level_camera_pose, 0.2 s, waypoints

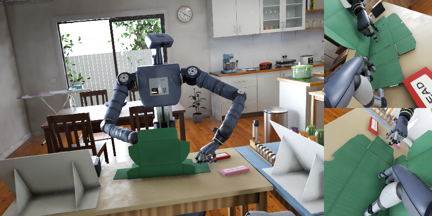R -78 645 1373, 2 100 -1, 99 -2 -10, 64, tips 15 -10 124, 15 95 127, 7 43 70, -10 40 62, -21 39 56. L 185 640 1377, -10 99 -3, 96 11 24, 29, tips 16 -16 107, 16 -78 107, 6 -44 74, -10 -40 66, -21 -39 59. Base. Camera 659, -2 21 98, 100 9 0
R480661593502600499599498490064t500500500i500500500m500500500r500500500l500500500 L546660594490599497596511524029t500500500i500500500m500500500r500500500l500500500 B500500500

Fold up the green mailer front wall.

R479666594500600500599500490050t500515503i501493501m500500497r500500497l500501498 L546664593490599497597511524029l500500499
